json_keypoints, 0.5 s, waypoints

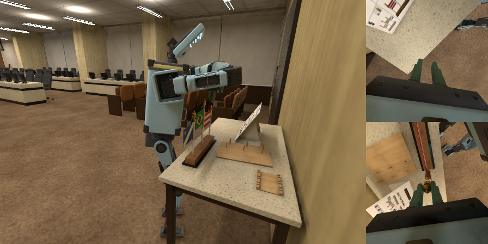R 294 0 344, 1 0 -100, -88 48 -1, 20. L 450 357 352, 0 0 -100, -100 -3 0, 24. Base. Camera 5 -1234 568, 6 95 -31, 100 -6 2
{"right": {"points": [292.3, -0.3, 464.3, 311.0, -9.3, 344.5, 276.1, 9.8, 344.2]}, "left": {"points": [449.6, 356.5, 471.5, 428.2, 356.2, 351.4, 471.9, 357.4, 351.6]}, "base": [0.0, 0.0, 0.000]}

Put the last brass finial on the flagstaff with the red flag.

{"right": {"points": [292.2, -0.9, 461.3, 309.7, -8.7, 341.4, 277.3, 9.1, 341.2]}, "left": {"points": [449.6, 356.2, 471.5, 428.2, 355.9, 351.5, 471.8, 357.1, 351.6]}, "base": [-0.1, 0.0, 0.000]}
